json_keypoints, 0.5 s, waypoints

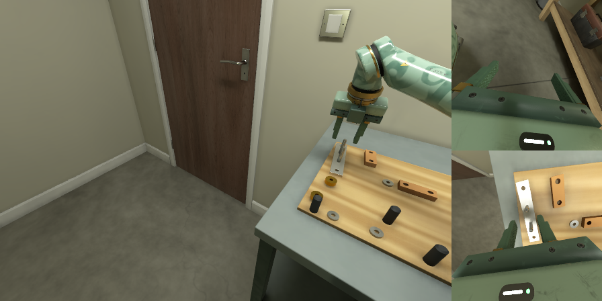R 626 -473 941, 14 -14 -98, -69 -72 0, 42. L -113 357 383, -86 -8 -51, -27 91 31, 110. Base. Head -14 34. Camera 225 -22 1233, 80 -20 -56, -25 -97 0
{"right": {"points": [609.5, -456.6, 1058.4, 647.8, -450.5, 940.7, 604.8, -495.7, 940.8]}, "left": {"points": [-9.9, 366.7, 444.5, -130.2, 416.5, 403.5, -95.3, 297.9, 363.3]}, "base": [0.0, 0.0, 0.000], "head": [-0.248, 0.599]}

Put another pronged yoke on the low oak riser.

{"right": {"points": [605.4, -457.6, 991.5, 643.8, -451.5, 873.7, 600.7, -496.6, 873.9]}, "left": {"points": [-9.8, 366.8, 444.3, -130.1, 416.5, 403.4, -95.2, 297.9, 363.2]}, "base": [-0.1, 0.1, 0.000]}
